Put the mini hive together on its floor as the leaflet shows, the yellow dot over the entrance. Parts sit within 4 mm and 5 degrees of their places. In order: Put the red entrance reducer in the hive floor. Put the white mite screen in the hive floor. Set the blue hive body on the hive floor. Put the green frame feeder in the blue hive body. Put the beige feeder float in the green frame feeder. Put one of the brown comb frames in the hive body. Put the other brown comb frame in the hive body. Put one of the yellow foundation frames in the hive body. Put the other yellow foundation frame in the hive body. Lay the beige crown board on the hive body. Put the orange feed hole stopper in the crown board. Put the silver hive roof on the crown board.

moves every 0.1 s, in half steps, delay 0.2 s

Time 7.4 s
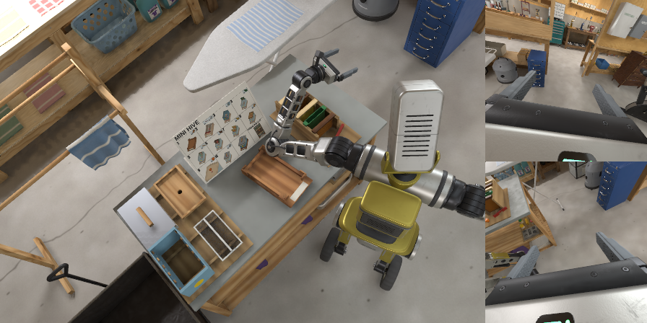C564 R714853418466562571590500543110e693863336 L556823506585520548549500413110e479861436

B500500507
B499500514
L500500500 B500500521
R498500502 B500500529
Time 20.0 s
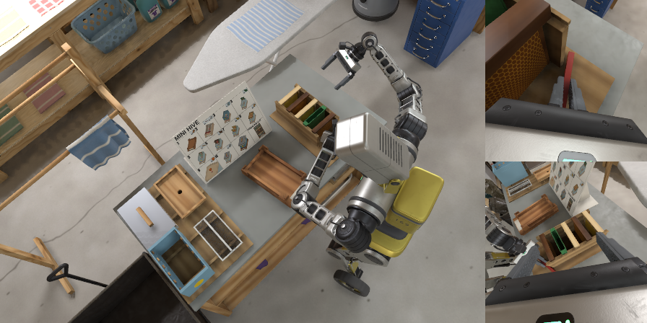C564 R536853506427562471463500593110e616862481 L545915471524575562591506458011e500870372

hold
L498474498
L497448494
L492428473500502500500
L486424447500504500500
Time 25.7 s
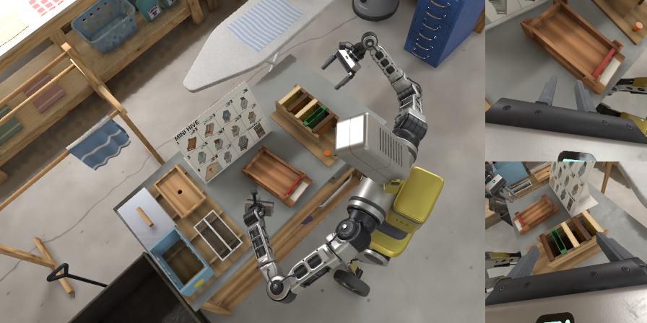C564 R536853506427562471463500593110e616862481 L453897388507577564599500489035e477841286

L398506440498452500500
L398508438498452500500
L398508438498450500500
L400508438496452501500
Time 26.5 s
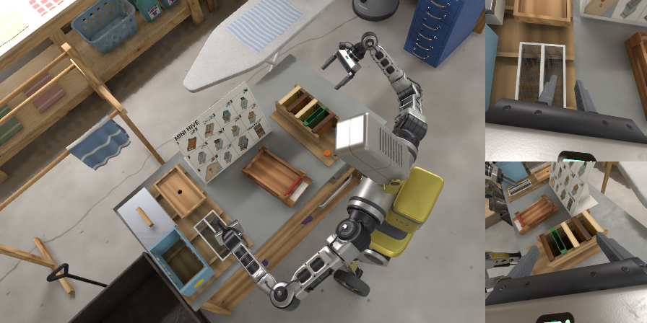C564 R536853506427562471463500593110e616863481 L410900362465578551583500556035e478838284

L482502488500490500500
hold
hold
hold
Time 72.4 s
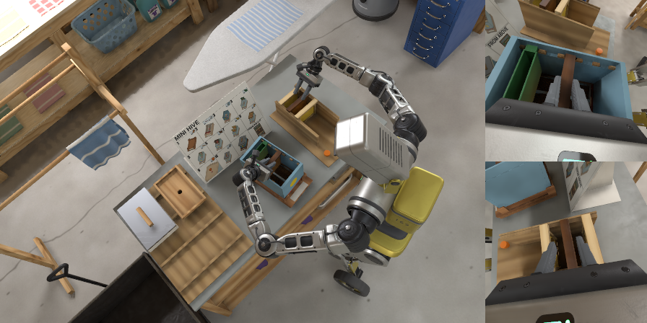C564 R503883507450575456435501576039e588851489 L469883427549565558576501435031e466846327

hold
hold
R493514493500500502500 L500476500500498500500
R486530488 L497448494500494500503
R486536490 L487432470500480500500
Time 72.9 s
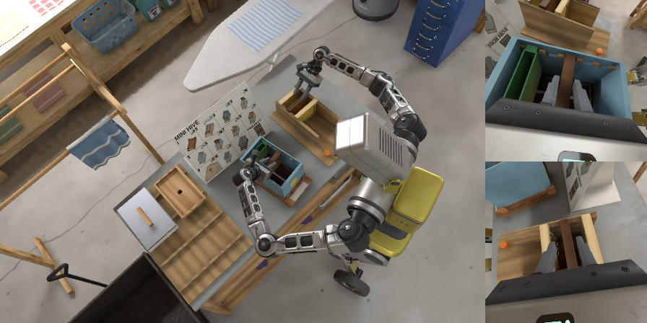C564 R503883507449575457435500576039e588852488 L469883427549565558576501435027e466846327

R493532495 L476432445500462500500
R497526496 L467440426500450500500
R500522498500500500461 L464452418502446500500
R500516500 L461462417502444498500
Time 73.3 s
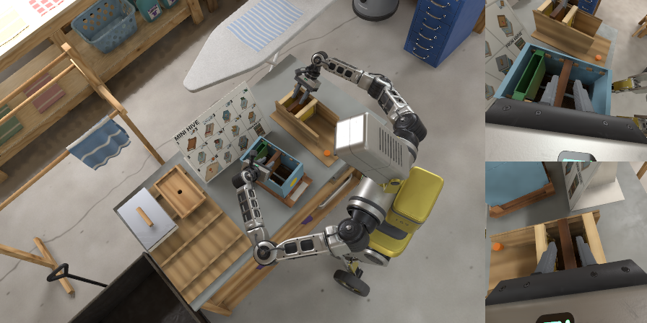C564 R500890505449574456435500576039e587854487 L465869419536566566588501452030e466839310

R500506500 L461466415500442498500e539458397
L461470415500442500500e546458404
L461474413500444500500
L461476413502444498500
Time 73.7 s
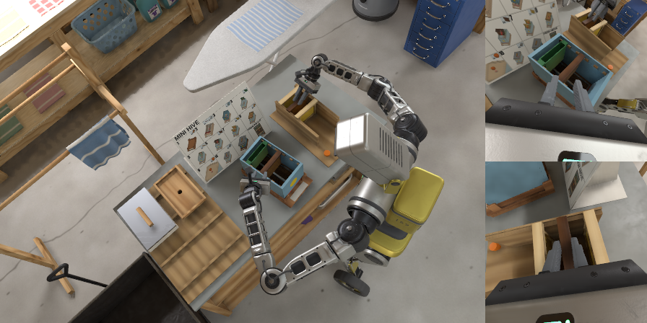C564 R500892505449574456435500576021e586855487 L457860401505565576600501493030e475830287

L461476411502442498500
L460478409500442498500
L461480411500444500500
L463482414500446500500
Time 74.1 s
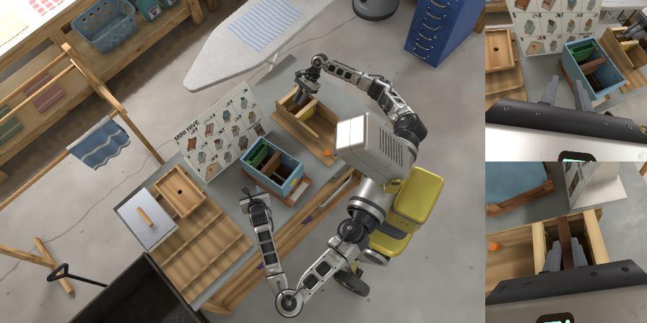C564 R500892505449574456435500576021e586855487 L449855381473564572594501535030e487824272

L468484420500450500500
L474488437500462500500
L484492458500474500500
L491498481500486498500
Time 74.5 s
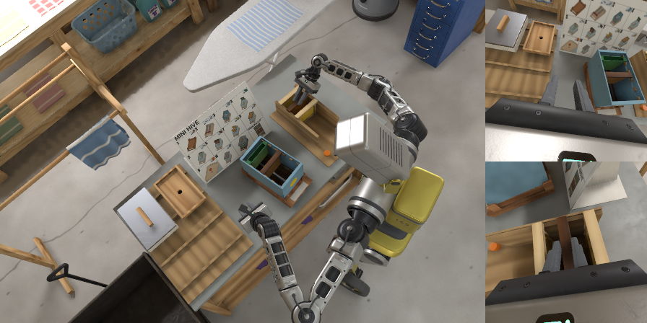C564 R500892505449574456435500576021e586855487 L441851363448564557574501567030e497820265

L497500496
L500500500500500500500
hold
hold
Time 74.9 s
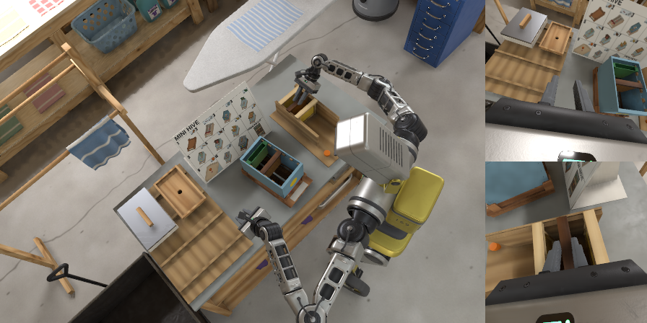C564 R500892505449574456435500576021e586855487 L440850359444564552568500573030e498820264

L498502502
hold
R500492500
R500466500e500496502
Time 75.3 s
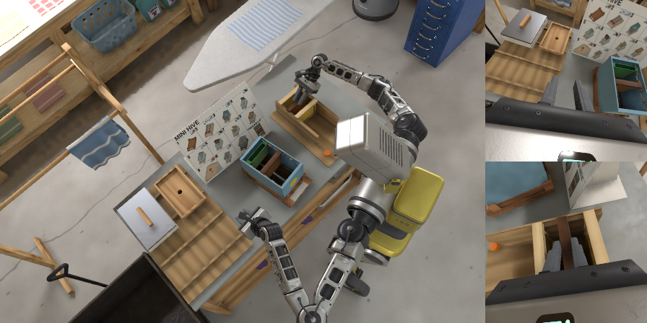C564 R500892505449574456435500576021e586855487 L440850359444564552568500573030e498820264

R500430500
R500402500
R497390492
R493394477500498500500
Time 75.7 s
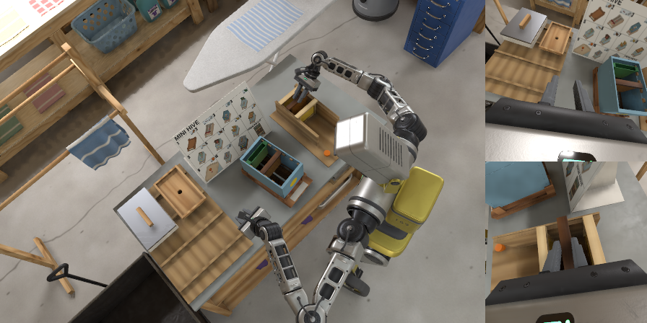C564 R500879505449574457435500576021e586851489 L440851359444564552568500573030e498820264

R487410453500496500500
R479430424498496500500
R471452403498494500500
R466466394500494500500
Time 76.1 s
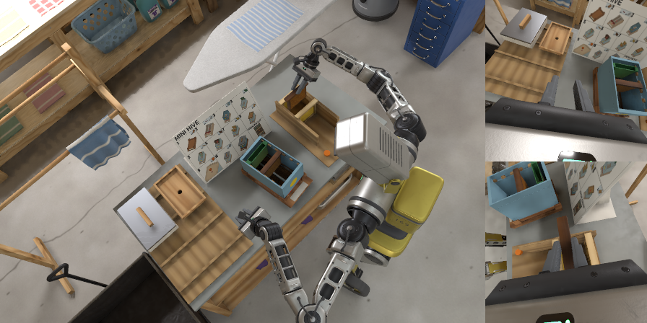C564 R497860496450574456434500575021e585846490 L440850359444564552568500573030e498820264

R466476392500494500500
R467482390498494500500
R467488390498494502500
R467492390500494502500
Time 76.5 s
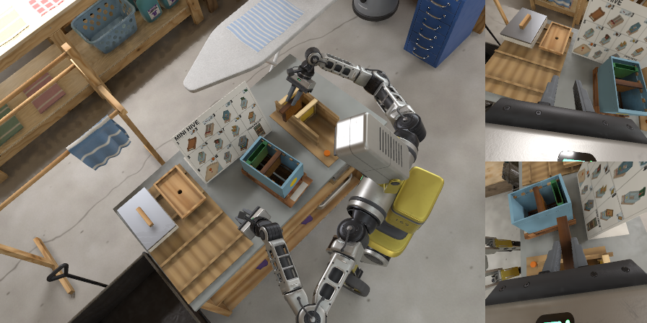C564 R491854475452575454431500572021e580847489 L440851359444564552568500573030e498820264

R467494390500494500500
R467496390498494500500e446512474
R465500390498494500500
R467502390500494500500
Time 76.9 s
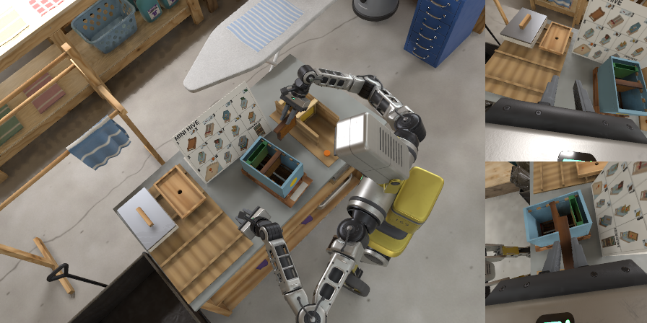C564 R484853451454574452428500569021e570849484 L440851359444564552568500573030e498820264

R468502396500494500500
R471504403
R476504423500496500500
R484502446
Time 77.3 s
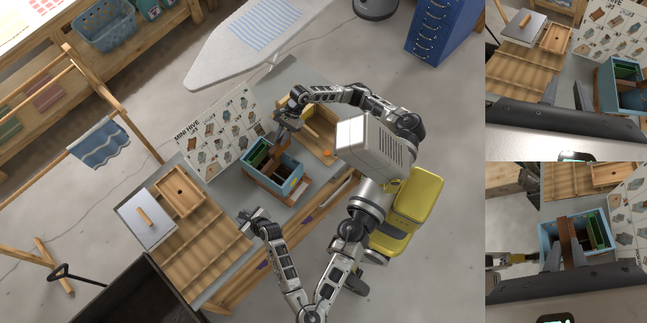C564 R477853428456574449425500566021e558850477 L440851359444564552568500573030e498820264

R491502469
hold
hold
hold
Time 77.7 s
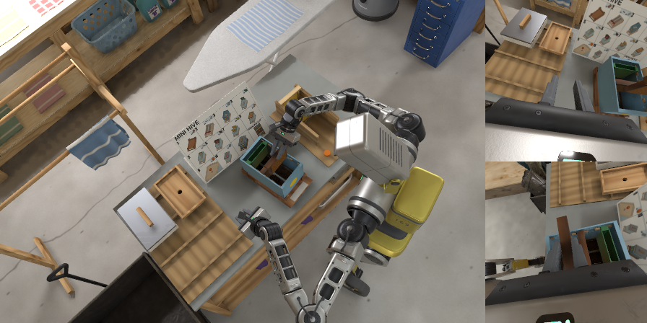C564 R474854418457574449424500565021e553850474 L440851359444564552568500573030e498820264

hold
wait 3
R500520500
R498540500
R498560500
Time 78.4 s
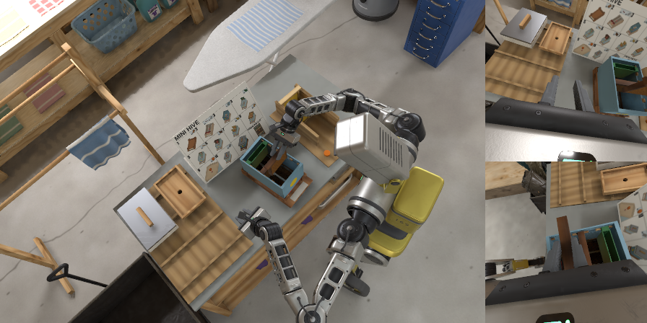C564 R474854418457574449424500565021e554851474 L440851359444564552568500573030e498820264

R500572500
R500574500
R500564500e521538491
R500548500
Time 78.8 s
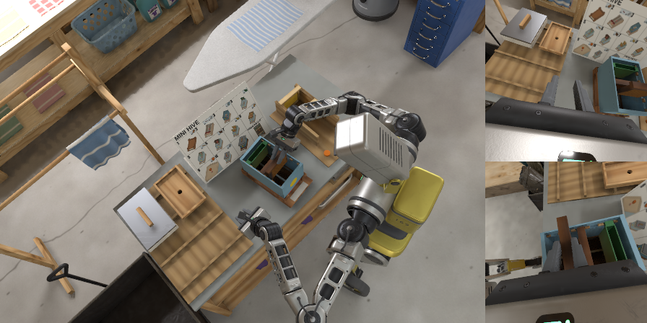C564 R474868418457574449424500565021e558858473 L440851359444564552568500573030e498820264

R500532500
R500524500
R500524500
R500522502
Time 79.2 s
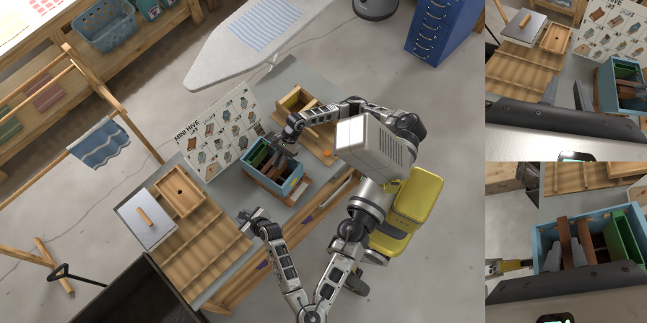C564 R474878418457574449424500565021e560862472 L440851359444564552568500573030e498820264

R500518502
R500510500
hold
hold
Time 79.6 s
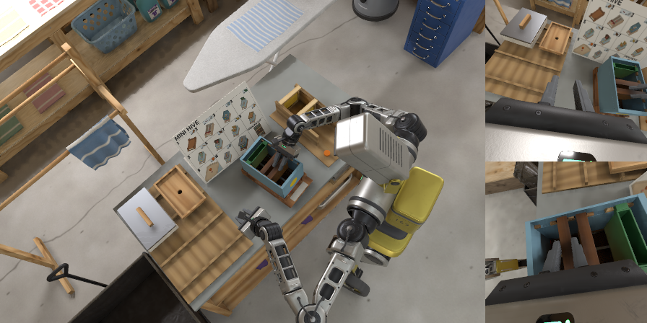C564 R474882418457574449424500565021e562864471 L440851359444564552568500573030e498820264

R502500500500500500510
R502500500500500500506
R500500500
hold
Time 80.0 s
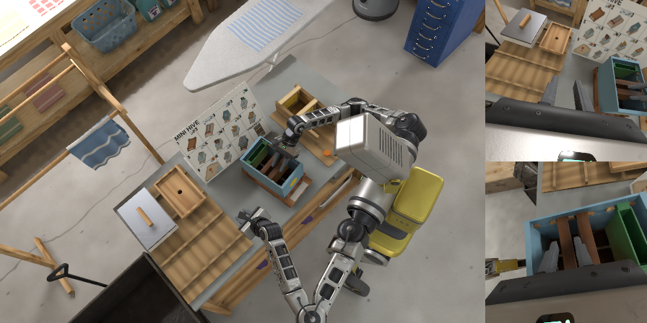C564 R474882418457574449424500565027e562864471 L440851359444564552568500573030e498820264

hold
hold
R500476500
R503454506
R514448528498502502500
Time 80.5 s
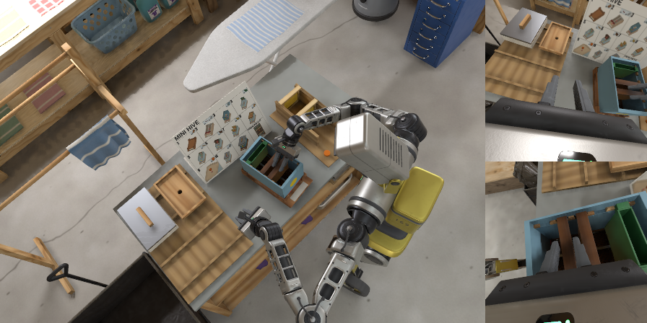C564 R474880418457574449424500565027e561863471 L440851359444564552568500573030e498820264

R526456555496504503512
R536472578496504503500
R542490591496504503500
R546504594496504503500
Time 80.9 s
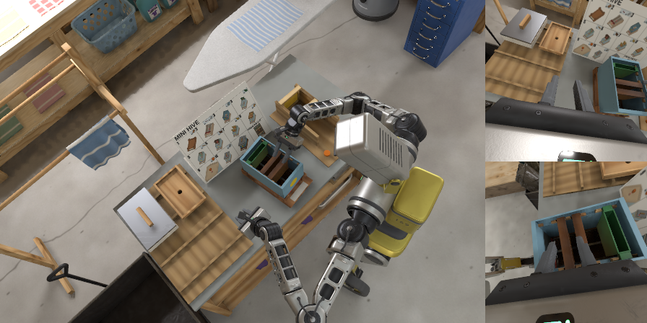C564 R479871428454573449426500567039e567860478 L440851359444564552568500573030e498820264

R546510594496506503500
R546514594496506503500
R544516595498504502500
R544518595498504502500
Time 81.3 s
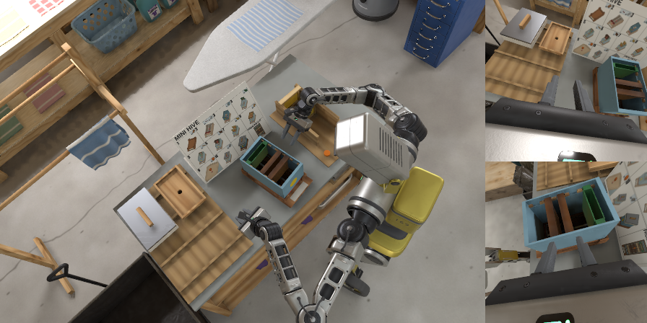C564 R489872449450570449428500570039e584859484 L440851359444564552568500573030e498820264

R544520595496506503500
R544522595497506505500
R544522595497506505500
R544524595496506503500
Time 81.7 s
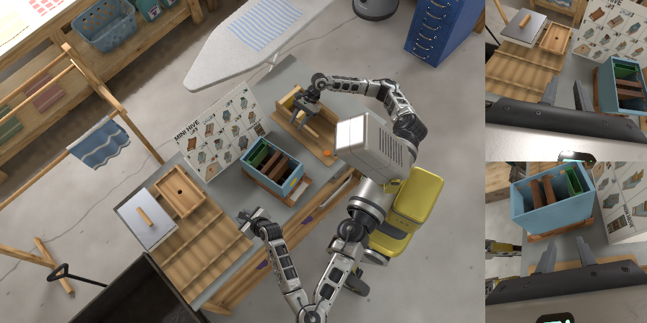C564 R499876469447568449431500572039e597857487 L440851359444564552568500573030e498820264

R544524591498504502500
R541524583498504502500
R535520572498504502500
R524516553
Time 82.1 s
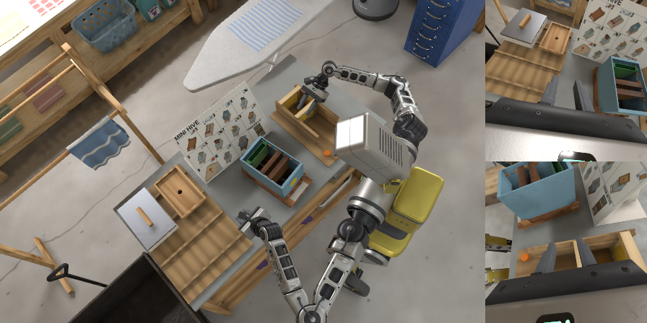C564 R509882491443565450434500575039e604855487 L440851359444564552568500573030e498820264

R515512532500502500500
R506506515500502500500
R503502506
hold
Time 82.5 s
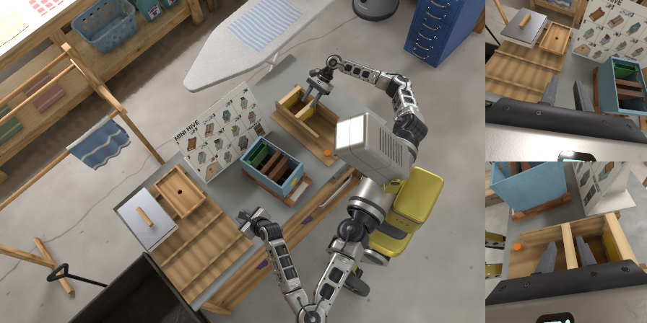C564 R512884497442564450435500576039e605855487 L440851359444564552568500573030e498820264

hold
hold
R491514493
R486528488
R486534490
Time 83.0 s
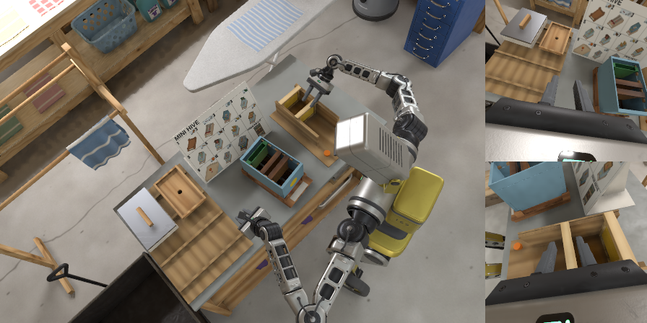C564 R511885497442564450435500576039e605855487 L440850359444564552568500573030e498820264

R493530495
R497528496
R500524500
R500514500
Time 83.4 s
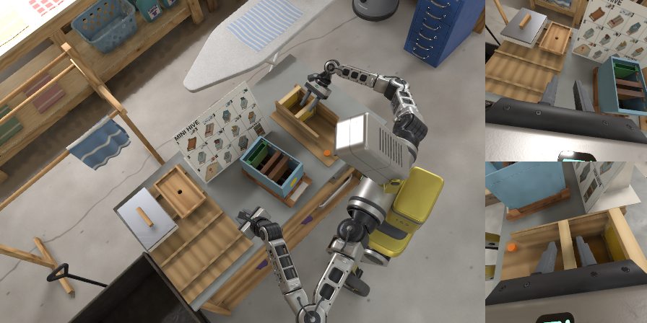C564 R509892495442564450435500576039e603858486 L440851359444564552568500573030e498820264

hold
R500500500502500500500
R500500500502500500461
hold
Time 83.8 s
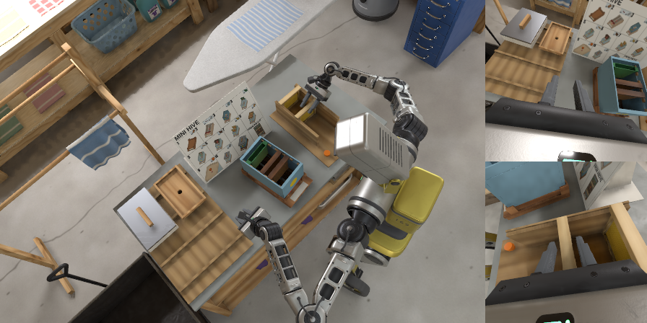C564 R509893495442565451435500576039e603859486 L440851359444564552568500573030e498820264

hold
hold
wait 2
R500476500
R500448500e499488506
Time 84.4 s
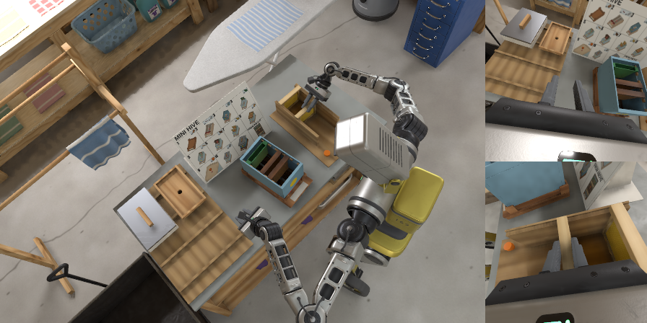C564 R509893495442565451435499576021e603859486 L440851359444564552568500573030e498820264

R500420502
R498406500
R493398495
R487402484
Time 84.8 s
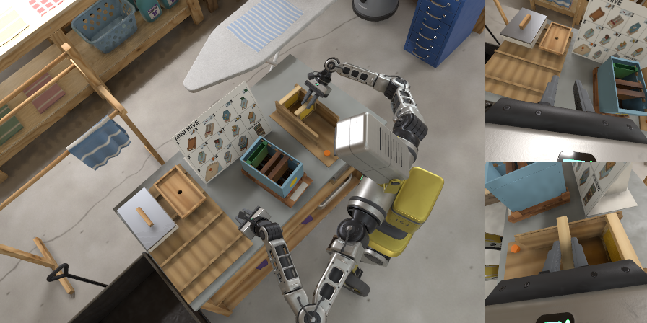C564 R509881495442565451435499576021e603854488 L440850359444564552568500573030e498820264

R470418460498496500500
R452436438498494500500
R440456426500494500500
R436468421500494500500
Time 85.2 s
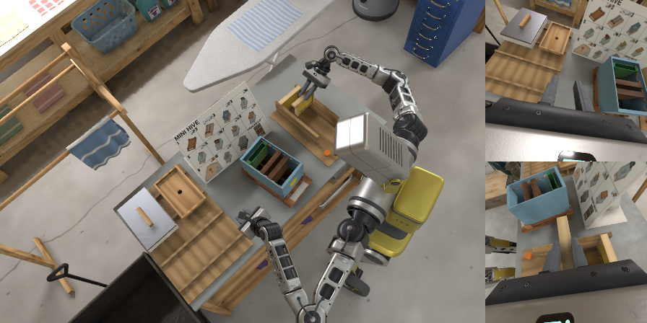C564 R505862489443565450434500575021e597850490 L440850359444564552568500573030e498820264

R435476419
R435482419498496500500
R435488417498494500500
R433492415500494500500
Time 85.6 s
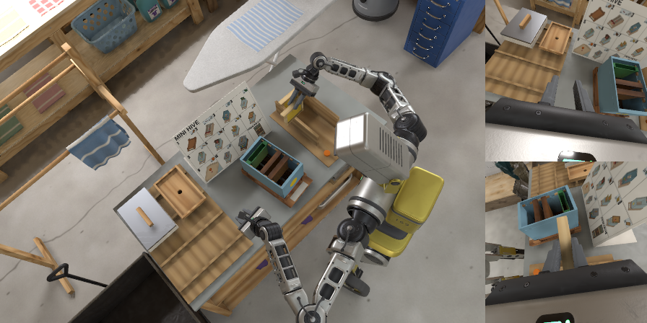C564 R491855472445565448431500573021e584850488 L440851359444564552568500573030e498820264

R433494417500494500500
R433496417500494502500
R433500417500494502500
R435502419500494500500
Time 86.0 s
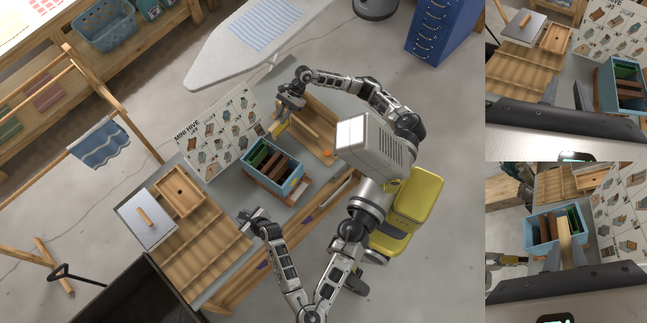C564 R477854454448565445428501569021e568850483 L440851359444564552568500573030e498820264

R442502426500494500500
R450502435
R463502453500498500500
R475500469
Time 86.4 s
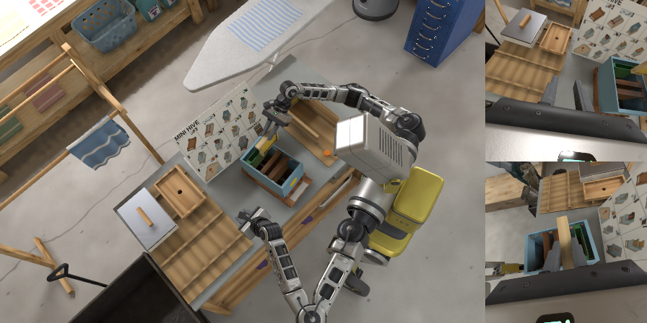C564 R462854436451565442425501566021e555848476 L440851359444564552568500573030e498820264

R490502485
R497502496
hold
hold
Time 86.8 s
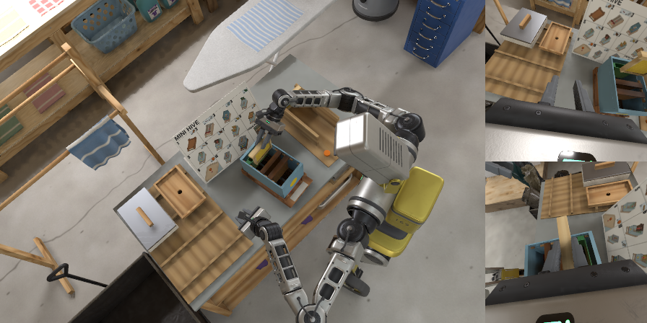C564 R459854431451565442424501565021e551848473 L440851359444564552568500573030e498820264

hold
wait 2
R502520498500500502500e503518495
R501542496
R502562498
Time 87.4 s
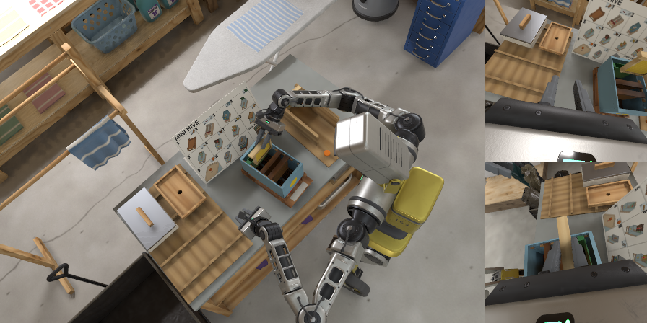C564 R459857431450565442424500565021e552849473 L440851359444564552568500573030e498820264

R500572500
R500576500
R500568500
R500550500
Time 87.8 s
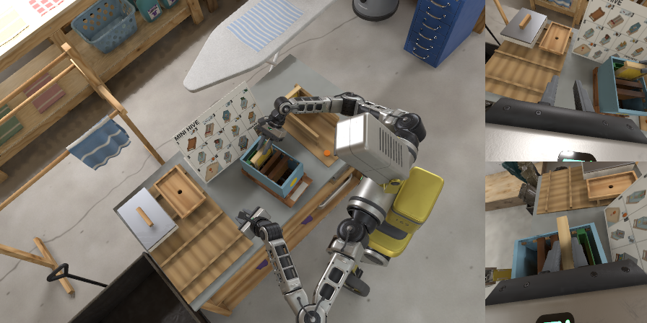C564 R459872431450565442424500565021e555857471 L440851359444564552568500573030e498820264

R500534500
R500526500
R500524500
R500522500
